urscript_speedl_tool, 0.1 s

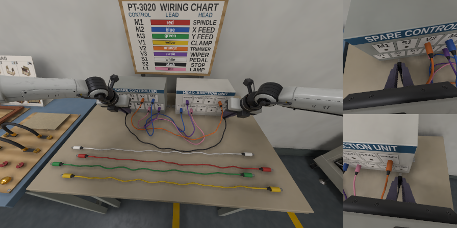R 288 431 437, -8 86 51, 99 14 -7, 14. L -247 432 472, 3 86 50, 100 0 -6, 14. Base. Head 3 44. Camera 487, 0 69 72, 100 0 0

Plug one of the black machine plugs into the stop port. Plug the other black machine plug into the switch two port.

speedl(in_tool([0.000, 0.000, 0.000, 0.00, 0.00, 0.00]), a=5) # right
rq_move(255) # right
speedl(in_tool([0.000, 0.000, 0.000, 0.00, 0.00, 0.00]), a=5) # left
rq_move(255) # left
set_base([0.000, 0.000, 0.00])
set_head([0.00, 0.00])
